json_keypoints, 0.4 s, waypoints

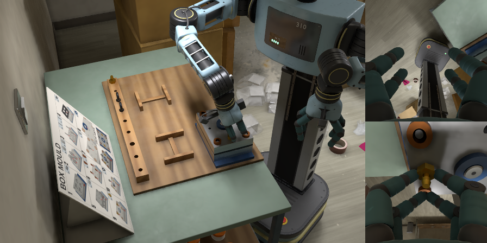R 437 33 110, -26 16 -95, -53 -85 0, 18, tips 18 -17 130, 19 18 130, -19 7 127, -19 -7 127. L 420 279 247, -1 0 -100, 39 -92 0, 61, tips 19 39 131, 19 -39 131, -19 -38 131, -19 38 131. Base. Camera 1219 568 1037, -52 -51 -68, -68 73 -4
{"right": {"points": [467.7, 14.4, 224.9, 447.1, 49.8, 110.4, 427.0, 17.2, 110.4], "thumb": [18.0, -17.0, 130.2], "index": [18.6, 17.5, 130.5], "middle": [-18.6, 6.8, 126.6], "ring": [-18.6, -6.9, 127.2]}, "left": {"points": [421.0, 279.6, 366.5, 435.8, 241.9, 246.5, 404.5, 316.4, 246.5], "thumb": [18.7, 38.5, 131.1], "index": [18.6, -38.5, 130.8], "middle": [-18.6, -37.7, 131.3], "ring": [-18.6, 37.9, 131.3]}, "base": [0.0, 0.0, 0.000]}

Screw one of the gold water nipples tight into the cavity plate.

{"right": {"points": [447.3, 4.9, 224.7, 463.2, 39.9, 110.4, 439.8, 42.8, 110.4], "thumb": [18.2, -8.6, 127.0], "index": [18.6, 4.8, 125.9], "middle": [-18.6, 5.1, 125.8], "ring": [-18.6, -5.4, 125.7]}, "left": {"points": [421.2, 279.2, 366.7, 436.1, 241.4, 246.6, 404.6, 316.4, 246.7], "ring": [-18.6, 38.0, 131.3]}, "base": [-0.7, -0.1, 0.000]}
